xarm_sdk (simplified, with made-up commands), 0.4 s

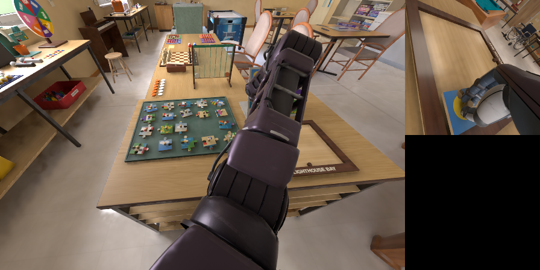R 60 -632 46, -3 -4 -100, -97 24 2, 5, tips 12 28 104, 21 44 105, 5 47 105, -8 35 51, -18 34 46. Base. Head -60 48. Camera 89 -72 509, 34 -58 -74, -87 -50 0
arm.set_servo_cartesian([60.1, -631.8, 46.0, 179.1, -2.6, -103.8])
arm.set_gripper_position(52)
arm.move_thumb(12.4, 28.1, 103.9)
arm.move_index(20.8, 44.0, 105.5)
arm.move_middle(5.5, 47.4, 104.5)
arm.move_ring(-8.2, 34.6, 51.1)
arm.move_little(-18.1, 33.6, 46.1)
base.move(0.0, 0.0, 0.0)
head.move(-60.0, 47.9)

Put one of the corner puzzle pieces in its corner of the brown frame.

arm.set_servo_cartesian([60.1, -632.1, 37.7, 179.2, -2.6, -103.8])
arm.set_gripper_position(0)
arm.move_thumb(13.3, 31.8, 103.6)
arm.move_index(19.5, 41.8, 105.0)
arm.move_middle(5.3, 45.2, 103.4)
arm.move_ring(-8.2, 34.7, 51.0)
arm.move_little(-18.0, 33.6, 45.9)
base.move(0.1, -0.1, 0.0)
